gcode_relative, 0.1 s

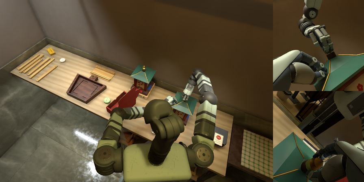R 533 -327 235, -2 3 -100, -79 61 3, 28, tips 13 19 104, 20 59 106, 5 60 105, -9 34 55. L 527 -259 190, 16 -78 -61, -54 44 -71, 0, tips 14 -38 104, 21 -44 105, 6 -41 106, -8 -35 51. Base. Camera -133 113 1204, 61 -6 -79, -6 -100 3

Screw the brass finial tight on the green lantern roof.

T1 G91 G1 X0.7 Y0.1 Z-0.4 A0.0 B0.0 C1.5 S20.8
T1 M100 (thumb) 0.0 2.5 -0.6
T1 M100 (index) 0.4 -1.4 -0.7
T1 M100 (middle) 0.0 -1.5 -0.1
T2 G91 G1 X0.3 Y0.5 Z0.0
